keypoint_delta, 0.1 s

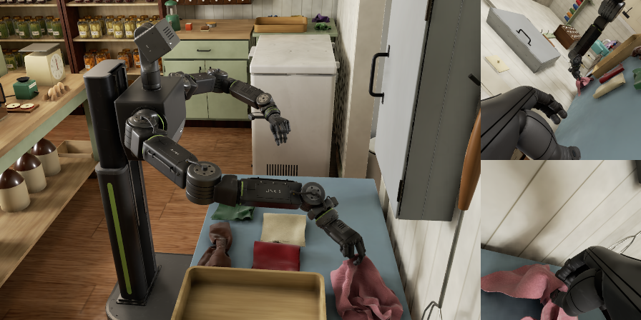R 279 827 967, 21 95 -23, 64 -31 -70, 0, tips 14 36 102, 19 49 104, 5 48 103, -9 36 47, -18 35 43. L 132 789 1620, 18 82 -54, -27 57 77, 40, tips 13 -13 105, 20 -65 105, 5 -66 106, -8 -34 56, -18 -33 50. Base. Camera 1675, -1 47 88, 100 3 0

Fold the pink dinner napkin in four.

R495465506501500501508496496t500501499i500498500m500500500r500499500l500500500 L500500500t500500500i500500500m500500500r500500500l501500500 B500500500
